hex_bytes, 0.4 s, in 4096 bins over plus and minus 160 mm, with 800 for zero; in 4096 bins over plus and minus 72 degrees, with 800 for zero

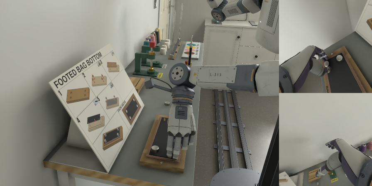R 118 56 1393, -53 57 -62, -71 11 70, 96, tips 15 -12 123, 21 106 124, 4 106 125, -13 107 122, -28 104 102. L 107 471 597, -1 100 0, 14 0 99, 25, tips 15 -27 125, 24 -67 126, 7 -67 126, -10 -40 66, -21 -39 60. Base. Camera 515, 1 43 90, 100 -2 0

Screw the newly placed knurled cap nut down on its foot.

8008008008008008000008008008008008008008008008008008008008008008007EF80A7FF8067FC570BCE800800800800800800800800800800800800800800800800800800
